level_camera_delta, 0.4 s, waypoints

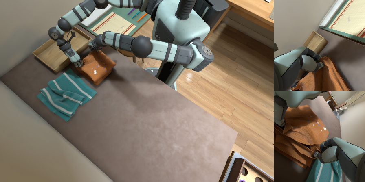R -321 753 481, -4 100 1, 69 4 -72, 0, tips 16 37 102, 18 51 105, 3 48 105, -11 44 102. L -222 758 592, -2 100 2, 78 3 -63, 0, tips 11 -36 103, 16 -49 106, 3 -45 105, -11 -40 102. Base. Camera 1616, 6 93 37, 100 -7 0

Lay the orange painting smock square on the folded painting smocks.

R493502506500500500501t499515493i499486495m500494498r500501500 L493502506500500500501t504481491i501515494m501505497r500500500 B500500500
